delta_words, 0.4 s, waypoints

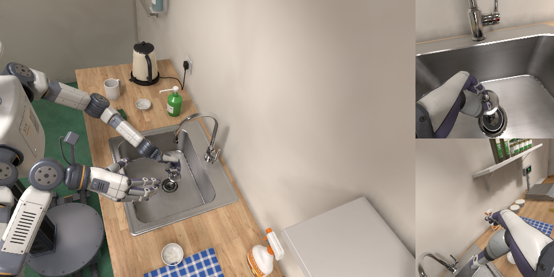R -94 645 398, 56 51 66, 79 -8 -61, 96, tips 15 -12 123, 21 106 124, 4 106 125, -13 107 122, -28 104 102. L 1 1205 744, 27 88 -40, -84 0 -55, 7, tips 15 -32 124, 15 -62 125, 7 -45 62, -10 -43 56, -22 -42 51. Base. Camera 2032, 11 76 64, 99 -14 0

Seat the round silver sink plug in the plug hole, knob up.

R right 0i500500500r500500500 L left 20 down 50 near 16 close 7t501491498i501509497m500500500r499500500l501501501 B500500500
